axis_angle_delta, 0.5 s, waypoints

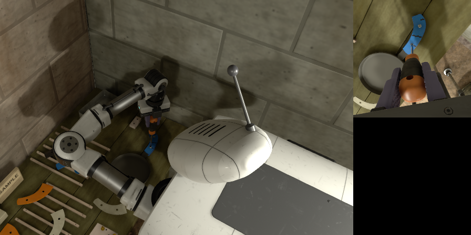R 508 -329 184, 1 0 -100, -64 -77 -1, 30. Base. Camera 84 434 1237, 26 -60 -76, -87 -49 9

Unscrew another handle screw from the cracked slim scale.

position: 0.1 -0.1 -0.2; rotation: -0.01 0.00 1.00 66.6; gripper: 2.1
base: 0.0 0.0 0.0
